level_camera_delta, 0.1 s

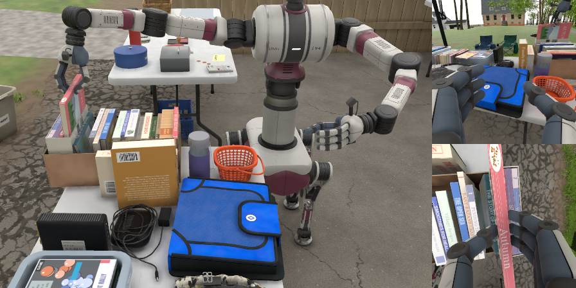R -485 536 1315, -16 95 -25, -98 -17 -3, 11, tips 0 -16 144, 23 13 146, 0 13 146, -23 13 146. L 302 595 1102, -96 9 -28, -27 14 95, 59, tips 0 39 145, 23 -38 147, 0 -38 147, -23 -38 147. Camera 838, 0 49 87, 100 0 0

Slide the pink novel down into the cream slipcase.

R498536500500500499489t500524488i500486494m500486494r500486494 L500499500500500500501t500500500i500500500m500499499r500500500
